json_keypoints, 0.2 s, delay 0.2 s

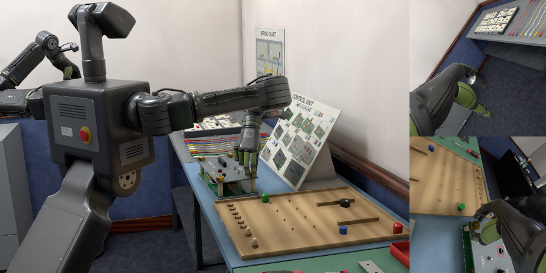R 400 -271 85, 1 0 -100, -94 -34 -1, 33, tips 15 23 124, 24 71 125, 6 71 125, -10 40 66, -21 39 59. L 300 501 321, -1 0 -100, -94 -35 1, 96, tips 15 12 123, 21 -106 124, 4 -106 125, -13 -107 122, -28 -104 102. Base. Camera -821 -1066 579, 75 61 -25, 62 -78 -5
{"right": {"points": [399.5, -271.5, 204.8, 425.5, -262.3, 85.1, 375.4, -280.1, 84.6], "thumb": [15.3, 22.9, 124.1], "index": [23.9, 71.2, 125.0], "middle": [6.5, 70.8, 125.0], "ring": [-9.8, 40.4, 65.9], "little": [-21.5, 39.5, 59.3]}, "left": {"points": [300.3, 501.4, 441.0, 245.2, 481.0, 321.3, 354.1, 521.1, 320.6], "thumb": [15.1, 12.0, 123.1], "index": [21.1, -105.7, 124.2], "middle": [4.0, -106.2, 125.3], "ring": [-12.5, -106.9, 121.5], "little": [-28.1, -104.4, 102.2]}, "base": [0.0, 0.0, 0.000]}

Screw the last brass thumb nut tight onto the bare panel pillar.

{"right": {"points": [399.7, -271.7, 204.0, 421.1, -263.9, 84.2, 379.6, -278.6, 83.9], "thumb": [15.3, 28.5, 124.2], "index": [24.0, 66.3, 125.1], "middle": [6.5, 64.5, 125.2], "ring": [-9.8, 40.4, 65.3], "little": [-21.3, 39.5, 59.4]}, "left": {"points": [300.3, 501.4, 441.0, 245.3, 480.9, 321.3, 354.2, 521.0, 320.7]}, "base": [0.1, 0.0, 0.000]}
